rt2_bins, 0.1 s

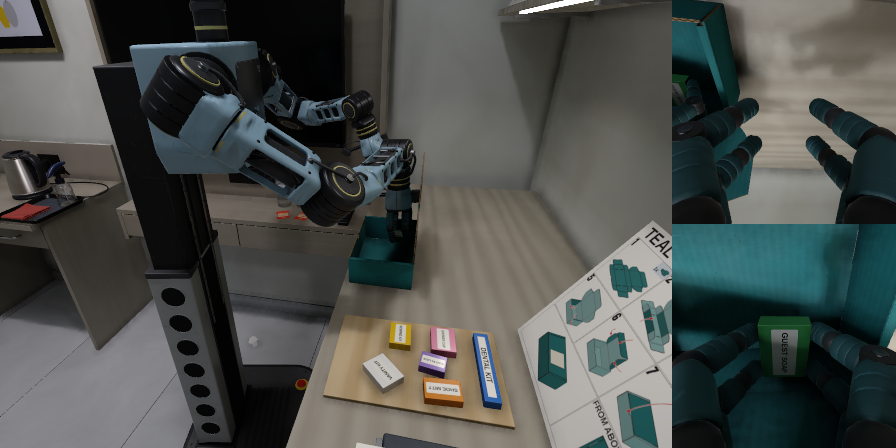R 454 63 914, 10 -3 -99, 25 97 -1, 35, tips 18 -25 130, 19 26 131, -19 25 131, -19 -25 131. L 426 232 1011, 37 -5 -93, 14 99 0, 40, tips 19 28 131, 19 -28 131, -19 -28 131, -19 28 131. Base. Camera 311 -790 1389, -3 89 -46, 100 2 -2

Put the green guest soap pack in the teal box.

0 128 128 120 128 128 129 209 128 128 128 128 128 128 128 128 128 128 128 128 128 128 128 128 128 128 165 128 128 128 128 128 128 128 128 128 128 128 128 128 128 128
